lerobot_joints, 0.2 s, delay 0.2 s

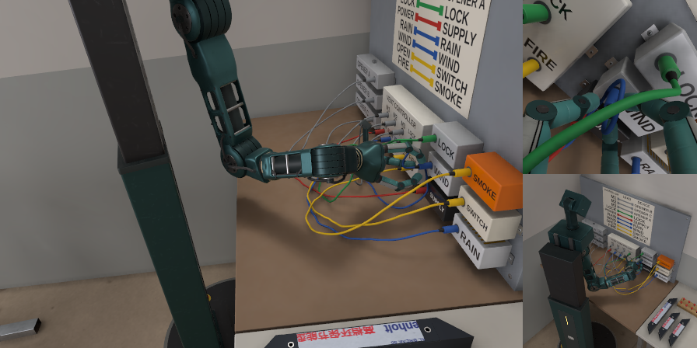R joints 59 4 107 66 -96 17, 468 -261 129, 93 -23 -28, -15 -94 30, 27, tips 0 -22 152, 18 11 152, -19 11 152. Torso joints 677. Base. Camera -55 -872 605, 21 83 -52, 94 -31 -11
{"j1.pos": 59.2, "j2.pos": 4.3, "j3.pos": 106.7, "j4.pos": 66.4, "j5.pos": -95.8, "j6.pos": 16.9, "grip.pos": 18, "thumb_x.pos": 0.0, "thumb_y.pos": -21.9, "thumb_z.pos": 152.3, "index_x.pos": 18.2, "index_y.pos": 10.5, "index_z.pos": 152.2, "middle_x.pos": -19.4, "middle_y.pos": 11.2, "middle_z.pos": 152.1, "t1.pos": 676.9, "forward.pos": 0.0, "left.pos": 0.0, "turn_left.pos": 0.0}

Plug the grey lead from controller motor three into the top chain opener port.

{"j1.pos": 63.2, "j2.pos": 1.1, "j3.pos": 110.4, "j4.pos": 68.1, "j5.pos": -99.5, "j6.pos": 16.4, "grip.pos": 19, "thumb_x.pos": 0.0, "thumb_y.pos": -21.7, "thumb_z.pos": 152.3, "index_x.pos": 18.5, "index_y.pos": 10.8, "index_z.pos": 152.4, "middle_x.pos": -20.4, "middle_y.pos": 11.6, "middle_z.pos": 152.4, "t1.pos": 676.9, "forward.pos": 0.1, "left.pos": 0.0, "turn_left.pos": 0.0}
